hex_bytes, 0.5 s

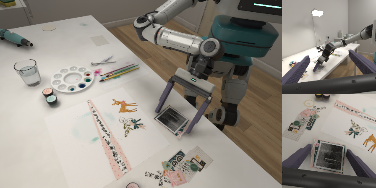R 145 480 361, -37 81 -45, -77 0 64, 115. L 528 208 395, -96 7 26, 26 -5 96, 128. Camera 497, 5 71 70, 100 -7 0

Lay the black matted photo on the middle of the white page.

8DC8026C8800800800219800800800800800800000
